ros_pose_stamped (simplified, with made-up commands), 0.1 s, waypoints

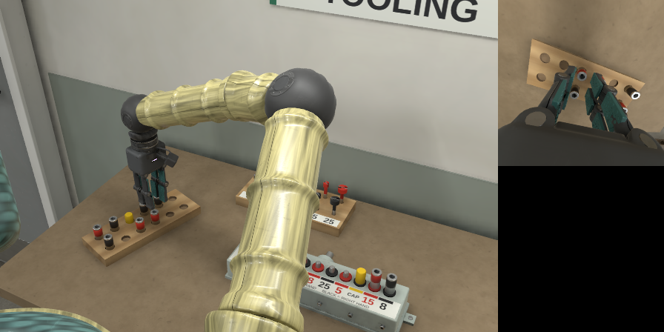R 849 -47 106, -1 -1 -100, -70 72 1, 29. Base. Camera -268 -241 942, 83 -3 -56, -5 -100 -2
pose: {position: {x: 0.8491, y: -0.0474, z: 0.1063}, orientation: {x: 0.376, y: -0.926, z: 0.000, w: 0.007}}
gripper: {position: 0.0287}
base: {forward: 0.0000, left: 0.0000, turn_left: 0.000}

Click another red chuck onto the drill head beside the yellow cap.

pose: {position: {x: 0.8571, y: -0.0377, z: 0.0845}, orientation: {x: 0.376, y: -0.927, z: -0.001, w: 0.003}}
